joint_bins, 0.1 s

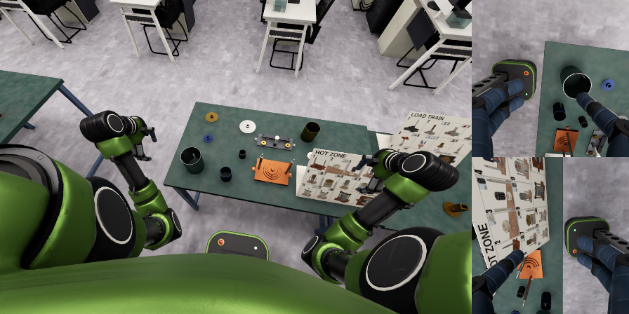R joints 36 3 137 24 -104 156, 401 -401 365, 0 0 -100, -100 -1 0, 68, tips 0 -43 146, 12 42 147, -12 42 147. L joints 36 3 136 23 -104 156, 403 400 365, 0 0 -100, 100 -2 0, 67, tips 0 43 146, 12 -41 147, -12 -41 147. Torso joints 805. Base. Head 9 62. Camera 96 10 972, 47 7 -88, 15 -99 0

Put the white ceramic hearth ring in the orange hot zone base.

128 129 127 128 128 128 138 128 128 128 128 128 128 128 128 128 127 128 128 127 128 129 137 128 128 128 128 128 128 128 128 128 128 130 125 128 128 128
